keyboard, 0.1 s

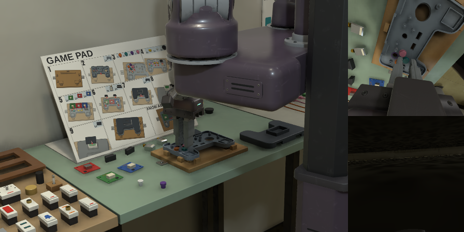R 15 498 1708, -19 97 18, 69 0 72, 32. L 9 497 1278, 0 100 0, 80 0 -60, 18. Base. Camera 546, -1 32 95, 100 4 0

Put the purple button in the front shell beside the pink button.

L> a3 r9 s11 e1 z12
